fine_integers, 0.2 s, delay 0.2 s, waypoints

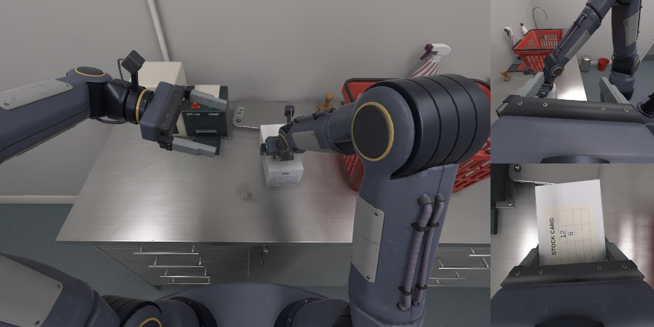R 560 -108 965, 53 5 -85, 9 -100 0, 103. L 384 60 1235, -9 -96 -27, -99 11 -8, 110. Camera 48 1 1542, 62 0 -78, 1 -100 0
55979,-10792,96512,-29945,-1319,-8552,10332,38410,6046,123462,12778,-15202,10652,11000

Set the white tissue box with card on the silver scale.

55986,-10831,101753,-30006,-1306,-8440,10071,38405,6020,123471,12777,-15213,10659,11000
